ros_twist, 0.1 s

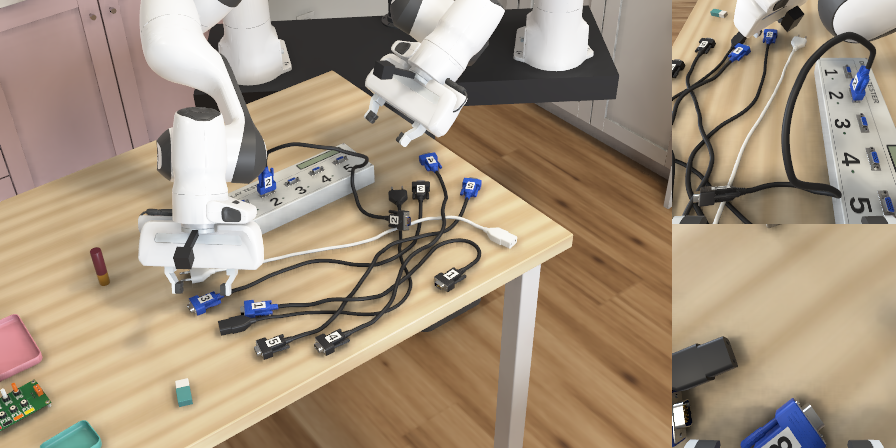R 939 -357 841, 50 -5 -87, -11 -99 0, 66. L 679 -44 965, 45 -65 -61, -82 -57 0, 80. Camera 2045 -57 1852, -78 -5 -63, -2 100 -6

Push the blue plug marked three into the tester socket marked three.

right_twist: {linear: {x: -0.007, y: 0.002, z: -0.071}, angular: {x: 0.01, y: -0.02, z: -0.04}}
right_gripper: {position: 0.066}
left_twist: {linear: {x: 0.000, y: -0.001, z: 0.000}, angular: {x: 0.00, y: 0.00, z: 0.00}}
left_gripper: {position: 0.080}
